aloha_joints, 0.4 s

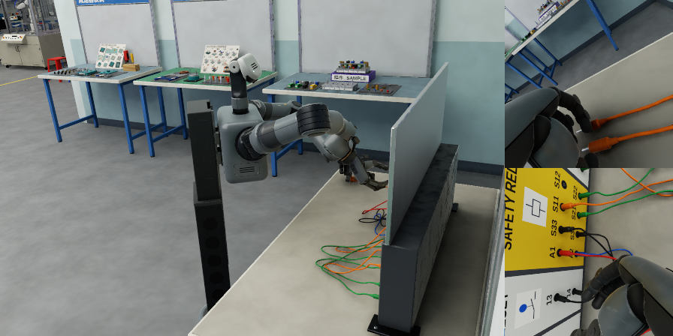R joints 117 80 -118 128 -126 68 59, 548 -239 204, 97 5 -24, -17 -55 -82, 37, tips 17 20 124, 26 73 125, 6 74 125, -13 41 67. L joints 67 48 -86 107 54 -104 149, 544 171 10, 0 1 -100, -30 -95 -1, 13, tips 17 -25 108, 26 -66 109, 6 -44 75, -13 -40 66. Torso joints 659. Base. Camera -91 -1742 921, 9 92 -39, 99 -12 -6
[1.164, 0.843, -1.510, 1.876, 0.935, -1.810, 2.599, 0.14, 0.017, -0.025, 0.108, 0.026, -0.066, 0.109, 0.006, -0.044, 0.075, -0.013, -0.040, 0.066, 2.036, 1.396, -2.054, 2.239, -2.194, 1.190, 1.024, 0.38, 0.017, 0.020, 0.124, 0.026, 0.073, 0.125, 0.006, 0.074, 0.125, -0.013, 0.041, 0.067, 0.659, 0.000, 0.000, 0.000]

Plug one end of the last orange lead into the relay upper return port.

[1.148, 0.825, -1.524, 1.843, 0.915, -1.784, 2.596, 0.15, 0.017, -0.025, 0.108, 0.026, -0.067, 0.109, 0.006, -0.044, 0.075, -0.013, -0.040, 0.067, 2.033, 1.389, -2.053, 2.230, -2.191, 1.187, 1.022, 0.38, 0.017, 0.020, 0.124, 0.026, 0.073, 0.125, 0.006, 0.073, 0.125, -0.013, 0.041, 0.067, 0.659, 0.000, 0.000, 0.000]
